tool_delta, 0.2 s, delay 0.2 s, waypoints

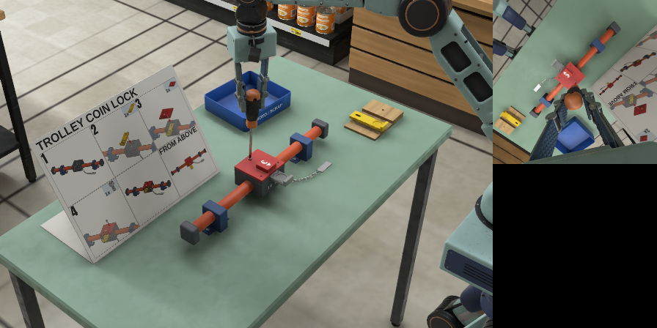R 6 912 1362, 0 100 0, -94 0 -33, 31. Base. Camera 2025, 0 63 78, 100 1 0

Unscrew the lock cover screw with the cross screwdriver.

R499503491500500560491 B500500500
